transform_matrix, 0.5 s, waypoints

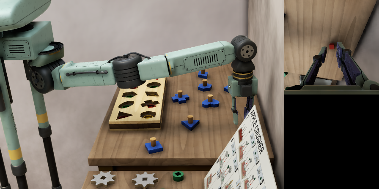R 903 -77 50, -1 0 -100, 97 25 -1, 27. Base. Camera 830 -1421 751, -17 90 -41, 99 15 -8
matrix: -0.251 0.968 -0.006 0.903 0.968 0.251 0.002 -0.077 0.003 -0.006 -1.000 0.050; gripper: 0.027
base: 0.000 0.000 0.000

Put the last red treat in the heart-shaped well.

matrix: -0.282 0.959 -0.001 0.904 0.959 0.282 0.000 -0.076 0.000 -0.001 -1.000 0.035
